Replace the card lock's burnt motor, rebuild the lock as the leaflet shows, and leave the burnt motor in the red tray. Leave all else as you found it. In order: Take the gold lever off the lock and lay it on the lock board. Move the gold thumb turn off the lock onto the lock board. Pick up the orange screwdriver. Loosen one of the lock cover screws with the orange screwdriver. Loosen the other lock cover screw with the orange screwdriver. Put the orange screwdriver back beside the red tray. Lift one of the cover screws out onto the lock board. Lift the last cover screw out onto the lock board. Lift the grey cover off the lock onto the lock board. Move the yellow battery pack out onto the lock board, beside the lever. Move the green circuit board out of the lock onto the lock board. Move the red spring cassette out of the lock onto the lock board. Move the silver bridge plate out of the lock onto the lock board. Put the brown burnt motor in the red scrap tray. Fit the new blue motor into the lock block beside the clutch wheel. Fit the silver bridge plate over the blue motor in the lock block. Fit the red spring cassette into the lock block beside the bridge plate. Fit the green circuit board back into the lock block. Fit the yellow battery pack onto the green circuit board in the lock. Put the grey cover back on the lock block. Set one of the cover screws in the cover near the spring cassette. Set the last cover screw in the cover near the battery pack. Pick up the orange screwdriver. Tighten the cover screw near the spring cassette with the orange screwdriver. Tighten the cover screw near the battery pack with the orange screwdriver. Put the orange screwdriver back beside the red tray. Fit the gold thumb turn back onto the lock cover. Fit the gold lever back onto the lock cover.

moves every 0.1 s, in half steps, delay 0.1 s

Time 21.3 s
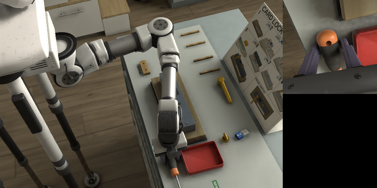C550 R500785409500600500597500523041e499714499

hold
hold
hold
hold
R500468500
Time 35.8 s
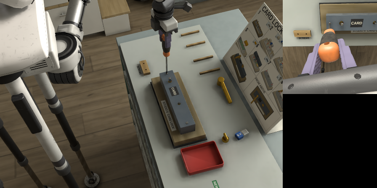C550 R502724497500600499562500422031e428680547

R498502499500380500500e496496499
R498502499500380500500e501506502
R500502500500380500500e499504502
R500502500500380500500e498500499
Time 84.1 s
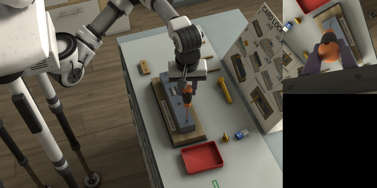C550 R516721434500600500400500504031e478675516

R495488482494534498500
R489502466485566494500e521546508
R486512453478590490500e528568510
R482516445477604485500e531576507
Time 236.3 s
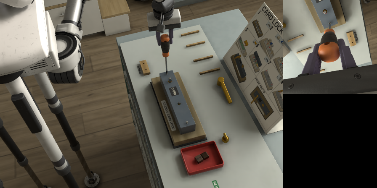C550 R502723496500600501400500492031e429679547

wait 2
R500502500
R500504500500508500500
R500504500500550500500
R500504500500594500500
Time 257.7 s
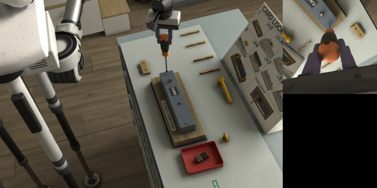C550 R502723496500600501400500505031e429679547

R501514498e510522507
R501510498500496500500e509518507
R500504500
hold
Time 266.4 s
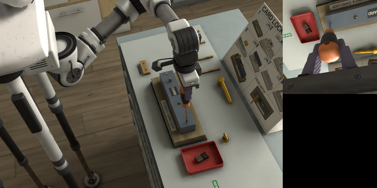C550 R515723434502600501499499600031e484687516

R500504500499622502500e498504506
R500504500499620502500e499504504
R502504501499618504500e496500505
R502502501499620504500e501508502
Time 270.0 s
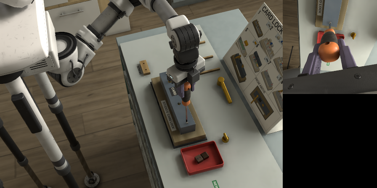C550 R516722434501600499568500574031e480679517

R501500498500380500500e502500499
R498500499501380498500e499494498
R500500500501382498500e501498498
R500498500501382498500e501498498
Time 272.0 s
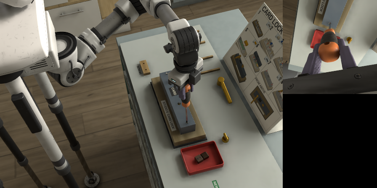C550 R516724434502600500577499564031e484687517

R502504499499620504500e501506502
R502504499499620504500e500500500
R501504498499622502500e502506501
R501504498499622502500e499502502
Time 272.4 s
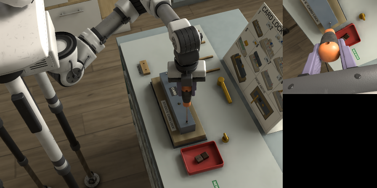C550 R516724435501600500598499482031e484687517

R501504498499622504500e504508499
R501504498499620504500e502504501
R501504498499622504500e502504499
R501504498499622502500e498496499
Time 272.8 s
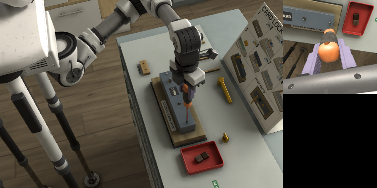C550 R516724434500600500539500408031e484687516

R499504498499622502500e504510499
R498504499499620502500e500502500
R501504498499612502500e502504499
R501504498499572502500
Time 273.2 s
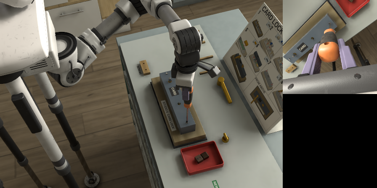C550 R516724434500600501456501410031e484687516

R501504498499530502500
hold
hold
R498496499
R498488499500492500500
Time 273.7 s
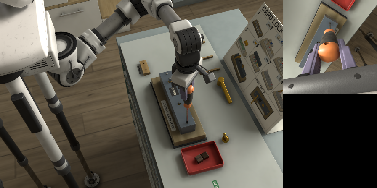C550 R516724434500600501445501417031e485688516

R500488500500452500500
R500492500498408499500
R499498502498384499500
R499500502500380500500
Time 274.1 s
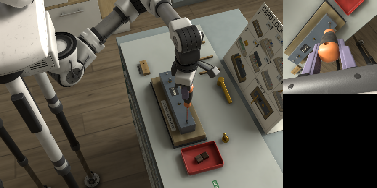C550 R516722434500600500487500401031e482682516

R499500502500380500500e485476502
R500500500498382499500e493492504
R500500500499382498500e497498503
R499498502501380498500e501506502
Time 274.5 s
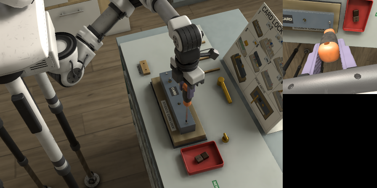C550 R516722434499600499568500427031e480678516

R500498500500380500500e499502502
R500500500500380500500e499502502
R498500499500380500500e499500502
R498500499501382498500e498496501
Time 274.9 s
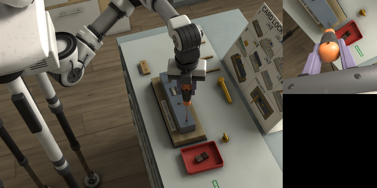C550 R516722434500600499600500495031e480679517

R500500500501382498500e500498500
R500500500501380498500e500502500
R499500498498380499500e500502500
R499498498498380499500e502502499
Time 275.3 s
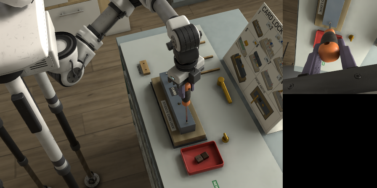C550 R516722434501600499559500581031e480679517

R500498500501382498500e499494498
R500500500501382498500e503500497
R500500500500380500500e499496498
R501500498500380500500e503498497
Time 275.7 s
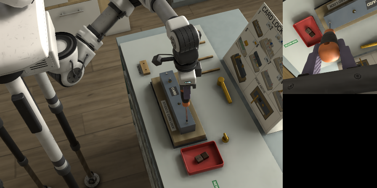C550 R516722434502600500476500597031e480678516

R500500500500380500500e503500497
R500500500501388498500e502502499
R500508500500430500500
R500514500500482500500
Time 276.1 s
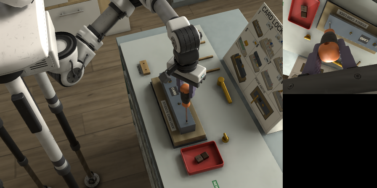C550 R516722434501600501412500548031e480678516

R500510500500544500500
R500504500500592500500
R500504500499616502500e516536502
R500504500499620502500
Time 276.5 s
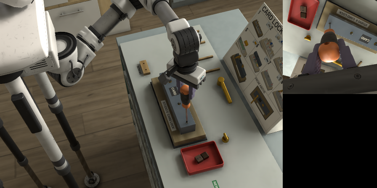C550 R516724434501600501438500579031e483684516

R500504500499622502500e512530503
R500504500499622502500e505518504
R500504500499620502500e501510504
R500504500499620502500e499506504
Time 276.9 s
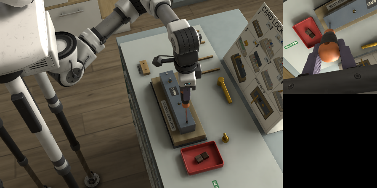C550 R516724434501600500521499598031e484687516

R500504500499622502500e499506504
R500504500499622502500e501508504
R500504500499620502500e497498503
R502504499499620504500e501506502
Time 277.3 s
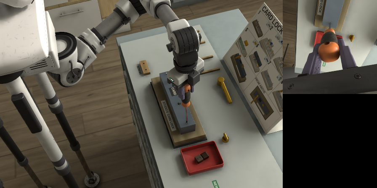C550 R516724435501600500589499546031e484687517

R502504499499622504500e499502502
R501504498499622504500e502506501
R501504498499620502500e499502502
R501504498499620502500e504508499
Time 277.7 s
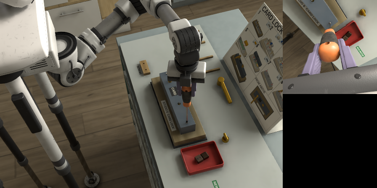C550 R516724435501600500592499461031e484687516

R501504498499622504500e500500500
R501504498499622504500e500500500
R500504500499620504500e500500500
R499504498499620502500e502504499
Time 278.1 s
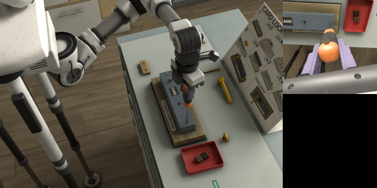C550 R516724434500600500528500404031e484687516

R499504498499622502500e502504499
R499504498499614502500
R500504500499572502500
R500504500499528502500
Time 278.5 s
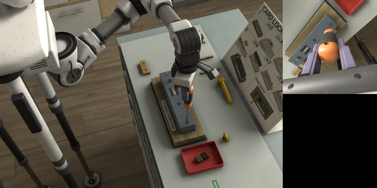C550 R516724434500600501449501414031e485690516

hold
hold
R499494498
R498488499500492500500e494482498
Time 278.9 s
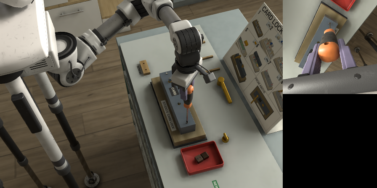C550 R516724434500600501445500416031e486690515

R498486499500452500500
R499494502500408500500
R501500502498386499500
R501500502498380499500
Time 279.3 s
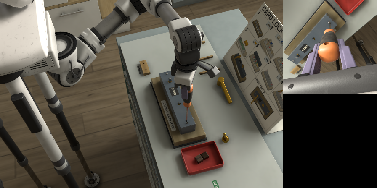C550 R516722434499600500487500401031e482682516

R500498500500380500500e485472500
R498498499500380500500e493490502
R500500500501382498500e497500503
R499500502501382498500e499504504
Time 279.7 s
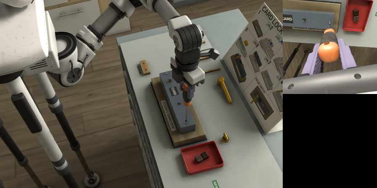C550 R516722434499600499560500420031e480679516

R499500502501380498500e495496503
R500500500498380499500e499502504
R498500499498382499500e501506502
R498500499500382500500e500500500
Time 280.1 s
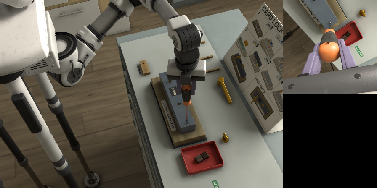C550 R516722434500600498600500506031e480679517

R500498500501380498500e502502499
R501498498501380498500e499494498
R499500498500380500500e501498498
R500500500500380500500e499496498
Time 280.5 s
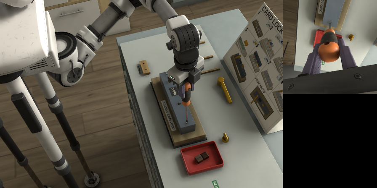C550 R516722434501600499559500581031e480679517

R500500500501382498500e501498498
R500500500501382498500e502500499
R501498498501380498500e499494498
R501500498500380500500e501498498
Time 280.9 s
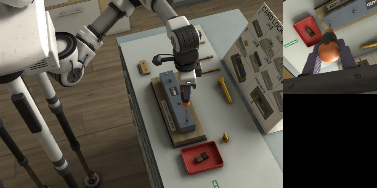C550 R516722434501600500476500597031e480678516

R500500500498380499500e504506499
R500500500500388500500e504506501
R500508500500430500500
R500514500500482500500
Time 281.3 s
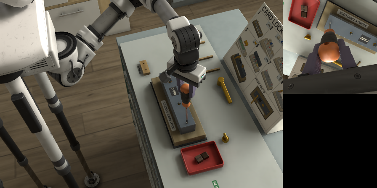C550 R516722434500600501412500548031e480679516

R500510500500544500500e512526503
R498504499500592500500e514532502
R500502500500616500500
R500502500499620502500
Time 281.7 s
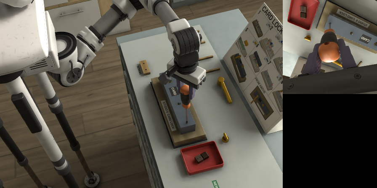C550 R516724434501600501438500578031e483684516

R500502500499622502500e512530501
R500502500499622502500e503512503
R500502500499620502500e496498505
R500502500499620502500e498504506
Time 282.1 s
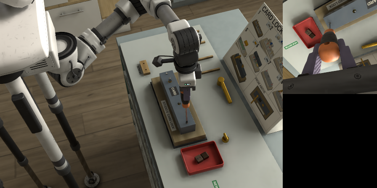C550 R516724434501600500522499598031e484687516

R500502500499620502500e499504504
R500502500499620502500e501508502
R500502500499618502500e497498503
R501502498499620502500e502506501
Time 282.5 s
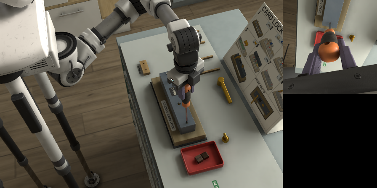C550 R516724435501600500589499545031e484687517

R501502498499620504500e500502500
R501502498499620504500e504510499
R500502500499620504500e499502502
R501502498499620502500e502502501
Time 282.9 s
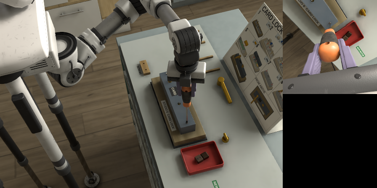C550 R516724435501600500596499471031e484688517

R501502498499618502500e500500500
R501502498499620502500e503504497
R501502498499620504500e502502499
R501502498499620502500e500496500
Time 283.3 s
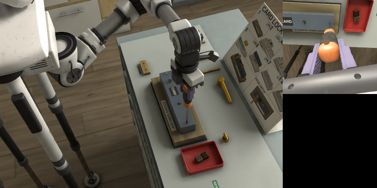C550 R516724434500600500528500404031e484688516

R499502498499620502500e500500500
R499502498499612502500
R501502498499570502500
R500502500499526502500
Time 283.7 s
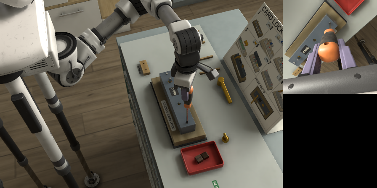C550 R516724434500600501455501411031e485688516

hold
hold
R500494500
R500488500499492502500
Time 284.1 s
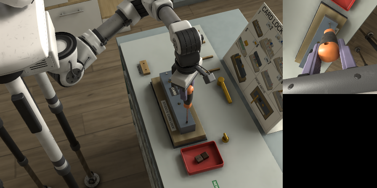C550 R516724434500600501445501417031e486690515

R498486499500450500500
R500494500501406498500
R499498502499384498500e473452507
R501500502498382499500
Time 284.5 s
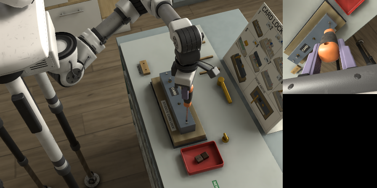C550 R516722434499600501487501401031e482683516

R499498502498382499500e484474504
R499500502500380500500e491484502
R499500502500380500500e497498503
R500500500501380498500e497500503
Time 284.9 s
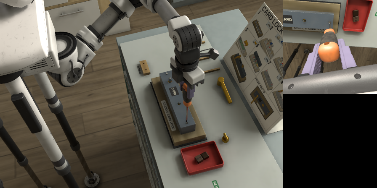C550 R516722434499600499560500420031e480679516

R500500500501382498500e498500501
R498498499501382498500e501506502
R498498499498380499500e499502502
R498500499498380499500e499502502
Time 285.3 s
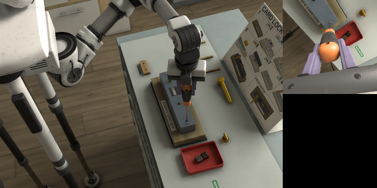C550 R516722434500600499600500506031e480679517

R500500500500380500500e500500500
R501500498501382498500e501496496
R501500498501382498500e501498498
R498498499501380498500e496492499
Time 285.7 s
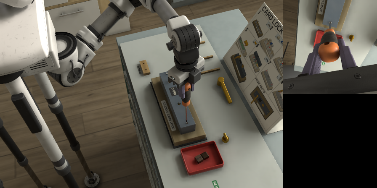C550 R516722434501600499559500581031e480679517

R500498500500380500500e501498498
R500500500500380500500e506508500
R501500498498380499500e502502499
R500500500501380498500e502502499
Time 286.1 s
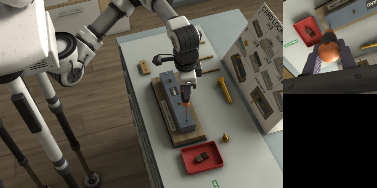C550 R516722434501600500486500599031e480679516

R500498500501380498500e499494496
R501500498500390500500e505504497
R500508500500430500500
R500516500500474500500
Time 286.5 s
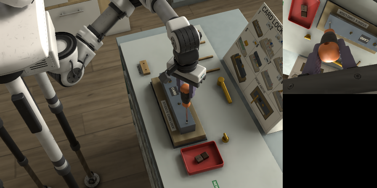C550 R516722434501600501413500548031e481679516

hold
R500504500
hold
hold
R500502500499548502500e512528501
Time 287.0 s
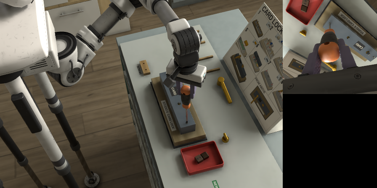C550 R516724434501600501410501544031e481679516

R500504500499598502500
R500502500499618502500
R498502499499620502500e510524503
R498502499499620502500
